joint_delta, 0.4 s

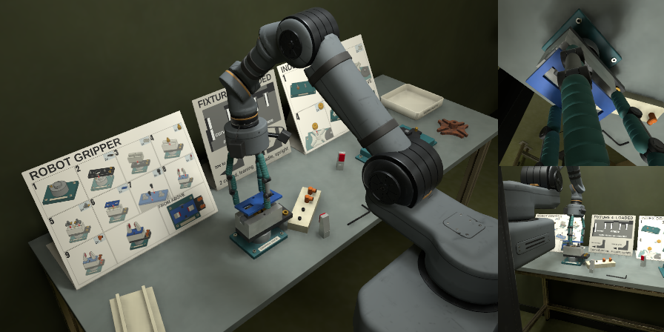R joints 5 -8 45 93 -15 61 -103, 570 12 137, -18 1 -98, 98 -2 -18, 78. Torso joints 872. Base. Camera -95 592 884, 61 -52 -59, -65 -76 -1

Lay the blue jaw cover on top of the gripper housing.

R501501505499502495500491
